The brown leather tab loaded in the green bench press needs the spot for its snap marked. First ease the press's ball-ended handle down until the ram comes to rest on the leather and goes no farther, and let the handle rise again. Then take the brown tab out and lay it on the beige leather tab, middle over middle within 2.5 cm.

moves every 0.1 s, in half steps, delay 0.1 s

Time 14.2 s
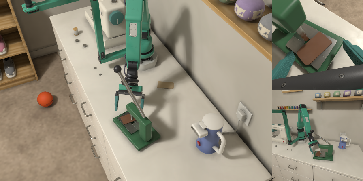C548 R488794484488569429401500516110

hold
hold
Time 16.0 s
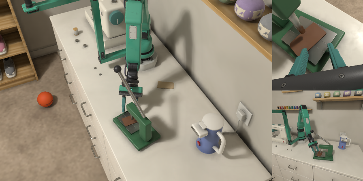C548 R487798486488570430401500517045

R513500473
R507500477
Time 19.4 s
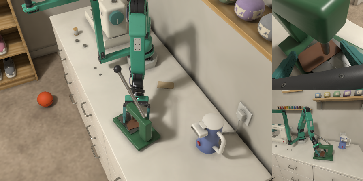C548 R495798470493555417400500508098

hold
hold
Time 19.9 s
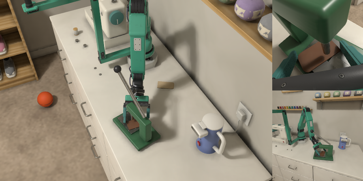C548 R495798470493556417400500508097

R509486519504498499500
R518490531508496501500
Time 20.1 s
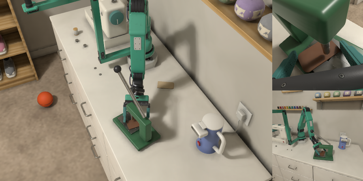C548 R495797471493556418400500508097

R524494543513494500500
R530496551515494499500
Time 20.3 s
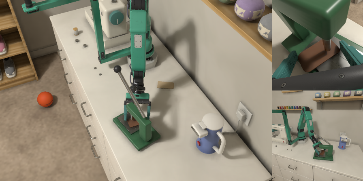C548 R497796473494558419400500507097

R531492554519494500500
R531484554521492498500
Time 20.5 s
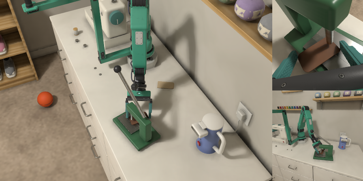C548 R499796477496562421400500505097

R527476546523494499500
R521472538521494498500
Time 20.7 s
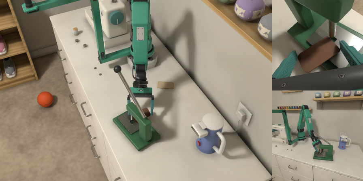C548 R502795481498566425400500503097

R513478525517496499500
hold
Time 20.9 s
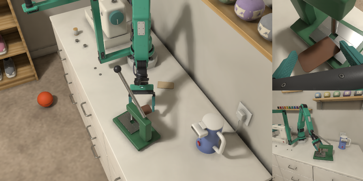C548 R503792484499571429400500502097

R503494505
hold
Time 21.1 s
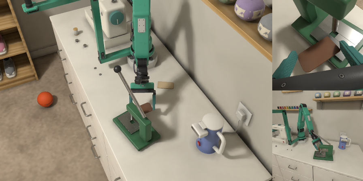C548 R504791485499572431400500501097

hold
hold
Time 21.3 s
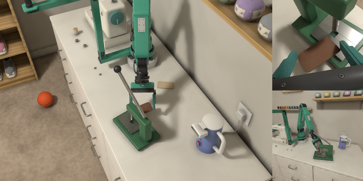C548 R504791485499573431400500501097

R518488510504494501500
R539478523510486503500
R563474541519476506500
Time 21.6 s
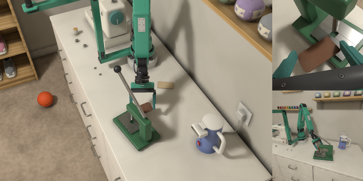C548 R504791486499573432400500501097

R581478557527468508500
R590488575534462511500
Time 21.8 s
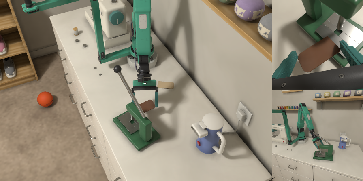C548 R507789487501575433400499497097

R595496591537462510500
R594502601539462510500
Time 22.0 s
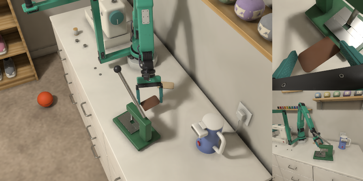C548 R515787493506581441401497486097

R592506609541464509500
R586510613543466511500
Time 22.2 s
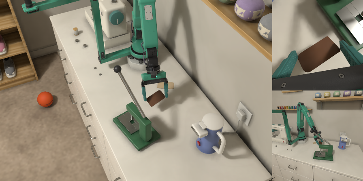C548 R522787501509587451403496475097

R579512615543468511500
R573516613542470513500
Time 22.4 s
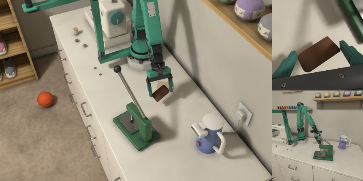C548 R529788509511592462406497465097

R564520608539474515500
R550528593534480513500
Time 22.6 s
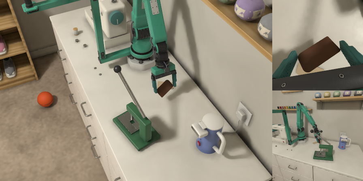C548 R534789518511596474410498457097

R535532574525484512500
R520526548
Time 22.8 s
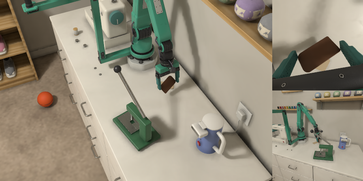C548 R539791526508598484413499451097

R511516526
hold
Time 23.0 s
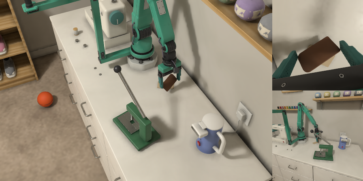C548 R541793531506599490414500448097

hold
hold
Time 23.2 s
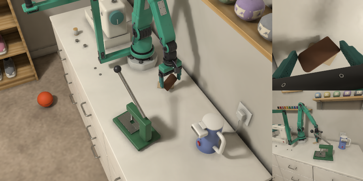C548 R541794532506599491415500448097

hold
R497508501502500501500
R496516505505500504500
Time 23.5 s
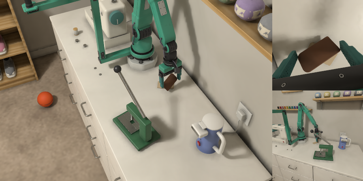C548 R541794532506599491415500448097

R495524509507500504500
R493526510509500505500
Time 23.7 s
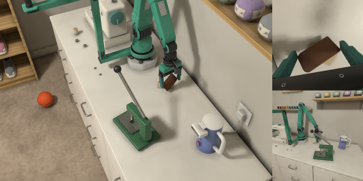C548 R541795532505600492415500448097

R491526514509500505500
R488524517511500506500
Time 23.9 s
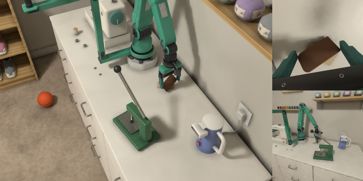C548 R540797533504600494415500448097

R488522517511500506500
R490522518509500505500
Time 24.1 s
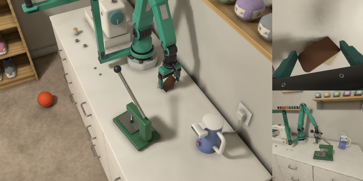C548 R540799534503600496415500448097

R491522514509500505500
R494522513507500504500
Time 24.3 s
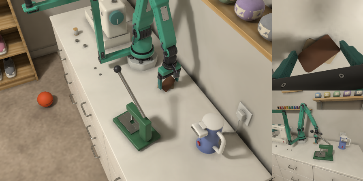C548 R539801536500600499415500448097

R495520509
R496518507503500503500
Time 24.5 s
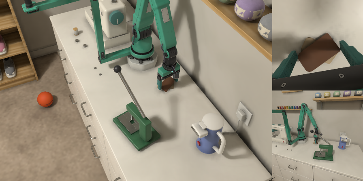C548 R538803537499600501415500448097

R496516505504500501500
R497514503504500501500
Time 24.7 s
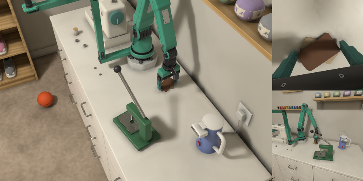C548 R538804537499600502415500448097

R497510501
R499508502502500501500
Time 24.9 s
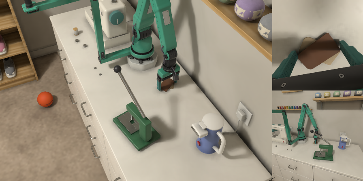C548 R538805538498600503415500448097

hold
hold
